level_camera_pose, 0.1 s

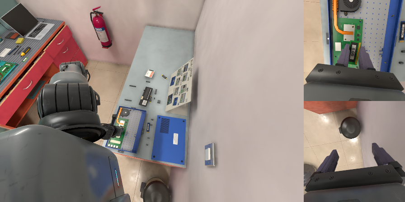R 31 801 -288, 10 99 7, 98 -9 -17, 94. L -229 885 229, 11 94 32, 95 0 -32, 28. Base. Head 70 63. Camera 961, 0 89 46, 100 0 0
R508700178510599507598491483094 L443721307511594532595500468028 B500500500 E500500

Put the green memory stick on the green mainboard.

L439724305507594533598500479019
